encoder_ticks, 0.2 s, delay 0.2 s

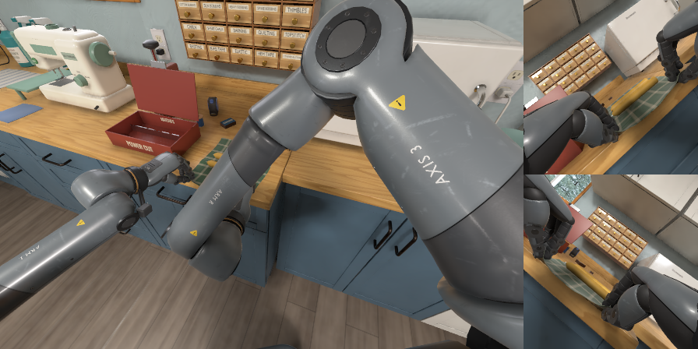R joints 120 15 -115 111 -131 100 -35, 501 -6 899, 63 -21 -75, 71 -23 66, 0, tips 17 35 124, 24 50 125, 6 52 125, -13 56 121. L joints 15 62 -29 124 46 -28 17, 583 143 898, 39 -33 -86, -67 55 -51, 0, tips 15 -41 125, 24 -52 125, 6 -50 126, -13 -48 121. Torso joints 575. Base. Head -8 45. Camera 131 -11 1333, 70 -10 -71, -14 -99 0
3409,2220,736,3312,563,3189,1653,0,17,35,124,24,50,125,6,52,125,-13,56,121,2219,2758,1715,3454,2569,1733,2242,0,15,-41,125,24,-52,125,6,-50,126,-13,-48,121,575,0,0,2048,1957,2559

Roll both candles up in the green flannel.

3425,2280,748,3333,579,3128,1615,0,17,42,124,23,48,124,6,47,125,-13,48,121,2253,2764,1705,3452,2584,1698,2249,0,18,-61,117,23,-41,121,6,-43,122,-12,-49,121,576,0,0,2048,1957,2559
